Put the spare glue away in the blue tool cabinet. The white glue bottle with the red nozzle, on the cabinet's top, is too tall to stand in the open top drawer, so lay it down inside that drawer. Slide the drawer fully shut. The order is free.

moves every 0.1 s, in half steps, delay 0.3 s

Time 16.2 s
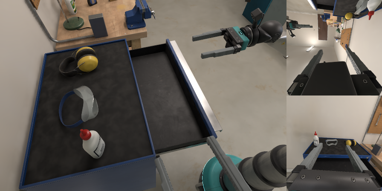C555 R539596358401508486486501599080e657624368 L511571267470506595406516469080e566625211

hold
L491510505498498499500
L477526515493496498500
L466538520486492495500
L462544521478486489500
L462544519474482486500
L463544516472480487500
L465542516470478487500
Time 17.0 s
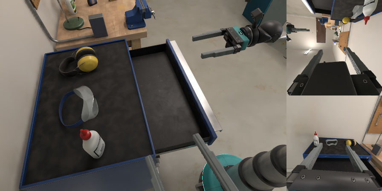C555 R539596358401508486486501599080e657624368 L505579271465517592409517462080e565624209

L465542516472478487500
L463544516472476487500
L459546517474474488500
L457546518477472490500
L457548518477472490500
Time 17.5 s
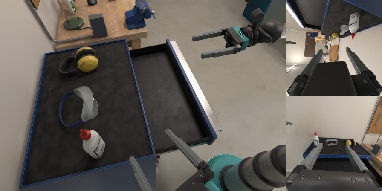C555 R539596358401508486486501599080e657624368 L496589275453542578419515443080e561617204

L455550518478470489500
L454550521481468491500e450472524
L452552521484466494500
L450552524486466495500
L449554524491464496500
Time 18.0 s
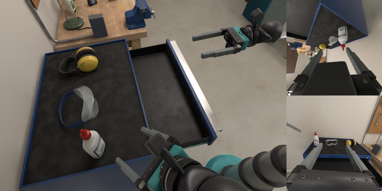C555 R539596358401508486486501599080e657624368 L484602280441562552439507421080e551605202

L449554526494464500500
L449554526497464503500
L450554528500466506500
L455548527500476506500e488514549
L465538522501486504500e489500528
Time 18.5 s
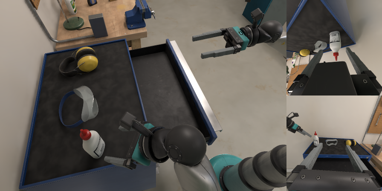C555 R539596358401508486486501599080e657624368 L469618287430568521471500404080e539609221

L476522513501494502500
hold
L500502500
hold
hold
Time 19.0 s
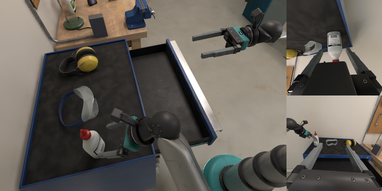C555 R539596358401508486486501599080e657624368 L461626291425565512484500401080e537611229

hold
L488510501
L476524502
L462538506e494496510
L454544506e491492513
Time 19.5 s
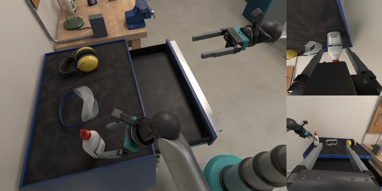C555 R539596358401508486486501599080e657624368 L460627291425565512484500401080e537611229

L455542504499500498500e490492515
L464536506e492496517
L472526505e495498514
L480518503e498498509
L490510501
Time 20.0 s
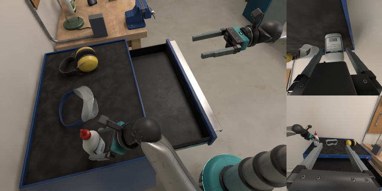C555 R539596358401508486486501599080e657624368 L450637292426566512484500401080e535610232

hold
hold
L500500500501500502481
hold
L500500500500500500500
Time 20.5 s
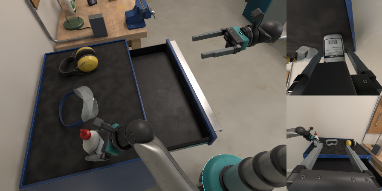C555 R539596358401508486486501599080e657624368 L446640293426566512484500401080e535610235

L500498500
hold
hold
L500498500500500500496
hold
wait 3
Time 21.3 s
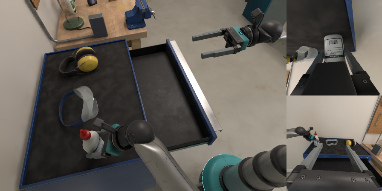C555 R539596358401508486486501599080e657624368 L446640293426566512484500401064e535610235

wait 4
L505474505500500500505
L514452513503498497500e485478498
L531444529510490491500e476464504
L546450541515482486500e476466519
L550464547518478483500e479472529
L547480545520476480500e484482533
L544490542521474478500e488484532
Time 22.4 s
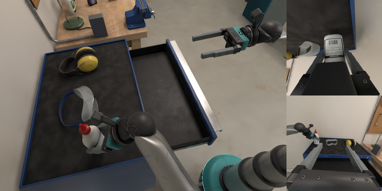C555 R539596358401508486486501599080e657624368 L450633296428568512487504401064e532606235

L544496542523474477500e492490533
L544498540521474480500e494494533
L544500540521476480500e495492528
L544500542521476480500e495490526
L544500540521476480500e494488524
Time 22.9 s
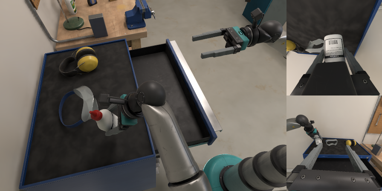C555 R539596358401508486486501599080e657624368 L463627309440579511515525404064e528600245

L544504542521476480500e499498527
L543502542521474480500e504504530
L544506542521474478500e506508529
L544506542521476478500e503502520
L544508542523476479500e505504517
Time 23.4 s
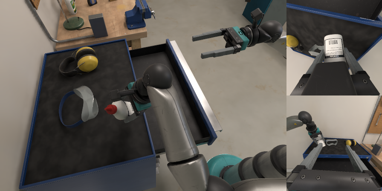C555 R539596358401508486486501599080e657624368 L475628320453587516541538417064e527599253

L543506542523474479500
L544510542521474480500
L543510542521476480500
L541512543521476480500
R502502499 L540514541521474480500
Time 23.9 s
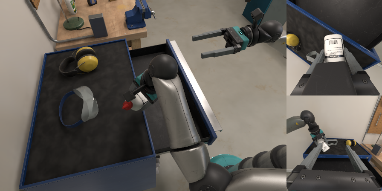C555 R539596358401508486486501599080e658624368 L487630332466591525567542439064e529602259

R508522506499500498500 L540520541521474480500
R516546512501500496500 L540520541523476479500
R526574518503498487500 L540522539523476479500
R535596522504496478500 L537526538521476480500
R538608525505496474500 L535530536521476478500
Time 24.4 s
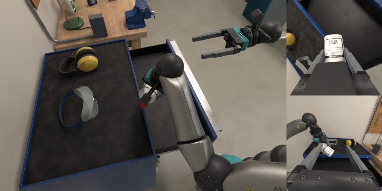C555 R540598358401509486486501599080e659624368 L497635342475590535585538463064e533607263

R538610527507496471500 L532532533521474478500
R538614527506496469500e530454525 L529538531523474479500
R540612526506496469500 L527540530523476479500e547544504
R540612526506496469500 L523546525521476480500
R540610526506496469500 L521552523521474480500
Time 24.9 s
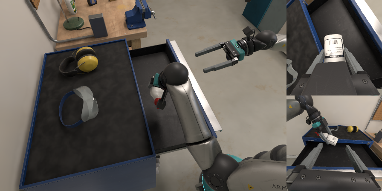C555 R549623364405528484483500599080e672614371 L506643352483586549597524490064e541617265

R540606526505496474500 L518568522520476482500
R536598526505498480500 L515578519517482485500
R528578519503498487500 L511574511510490491500
R518552514 L505554505503496497500
R510526508 L502528499
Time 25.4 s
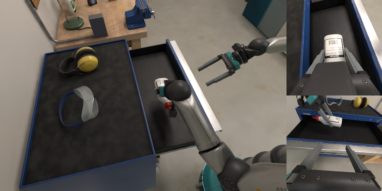C555 R560656372418555483479500598080e675608375 L513659360486576563598504518064e556629265

hold
hold
hold
L498498501
hold
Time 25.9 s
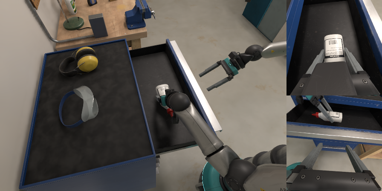C555 R564665375420558482478500598080e675609374 L514669361486575565598500521064e559630265

L500502500
L502516499
L502534499
L500538500
L500532500
L502518499
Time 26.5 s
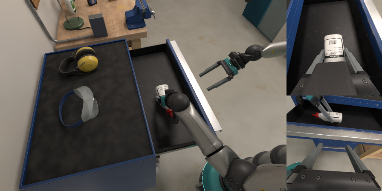C555 R564665375420558483479500598080e675609374 L514672361486575564598500521064e559631265

hold
hold
hold
L500502500499500498517
hold
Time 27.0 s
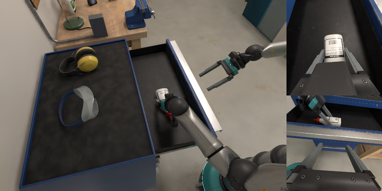C555 R564665375420558483479500598080e675609374 L514677361486575565598501521064e560631266

hold
L500500500
hold
hold
L500488500
L501464498501500502500
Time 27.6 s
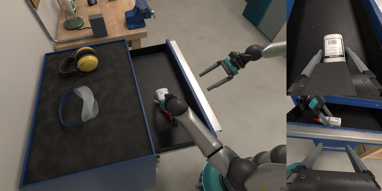C555 R564665375420558483479500598080e675609374 L514678361486575565598500521080e560631266

L505438488
L516418475
L524410460507500502500
L535414447518500504500
L542422435524500504500e546532425
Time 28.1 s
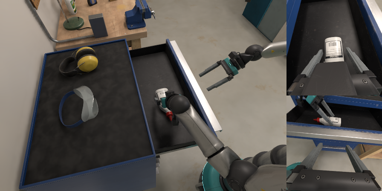C555 R564665375420558482479500598080e675609374 L515670360486575565598501521080e560631264

L545432430526500505500e571534433
L542448433522500504500e576526444
L535464445515500502500e563516458
L522480465509500502500e541510476
L511492487
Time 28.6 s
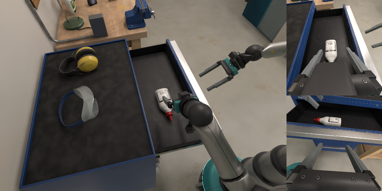C555 R564665375420558482478500598080e675609374 L525647343483562577598501521080e573639246

hold
hold
hold
hold
L500502500
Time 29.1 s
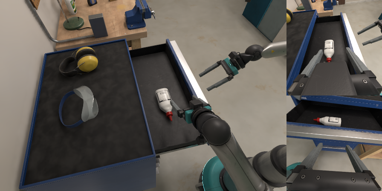C555 R564665375420558483479500598080e675609374 L529643337482557580598501521080e578640243

hold
L498502499
L498502499
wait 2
R481500497
R463500493500502500500
R456500491
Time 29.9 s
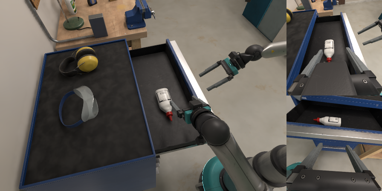C555 R564665375420558483479500598080e675609374 L529644337482557580598501521080e578640242

R456498489
R445500488
R425500485
R410500481
R401500479498502501500
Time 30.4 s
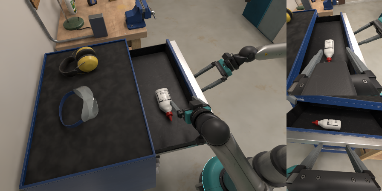C555 R556665373420558483479500598080e669615373 L529644337482557580598501521080e578640242

R397500478
R395500479
R395500479
R399500480
R399500480
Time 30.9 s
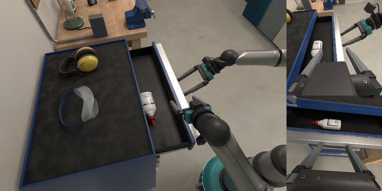C555 R533665369421558483479500598080e647625369 L529644337482557580598501521080e578640242

R404502482
R419502485
R441502489
R461500492
R471500493
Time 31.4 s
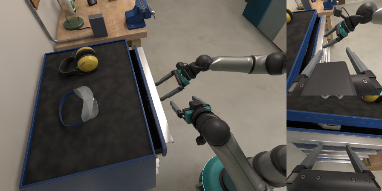C555 R506665363420558483479500598080e620626363 L529644337482557580598501521080e578640242

R485500498
hold
hold
R516498504
R539496508
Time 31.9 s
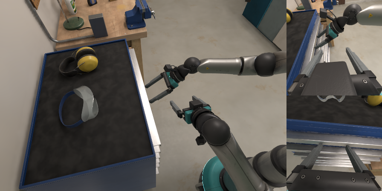C555 R496665361420558483479500598080e609622360 L529644337482557580598501521080e578640242

R569494517
R582490519
R575492517
R557494512
R530496504 L500500500
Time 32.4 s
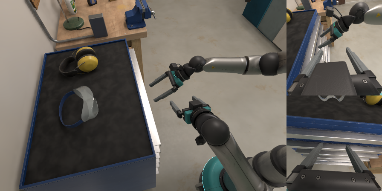C555 R506664363420558484480500598080e623626364 L529644337482557580598501521080e578640242

hold
R500500500
hold
hold
hold
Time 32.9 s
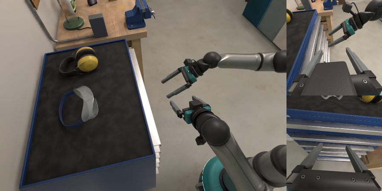C555 R516663365420558484480500598080e631626366 L529644337482557580598501521080e578640242

hold
hold
hold
hold
hold
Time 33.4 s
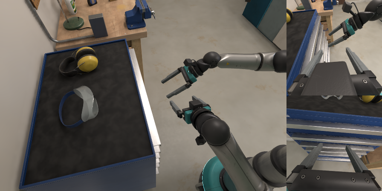C555 R516663365420558484480500598080e631626366 L529644337482557580598501521080e578640242

hold
hold
hold
hold
hold
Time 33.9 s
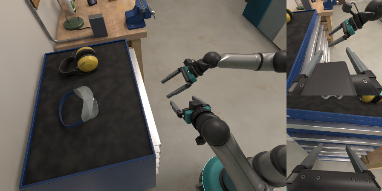C555 R516663365420558484480500598080e631626366 L529644337482557580598501521080e578640242

done
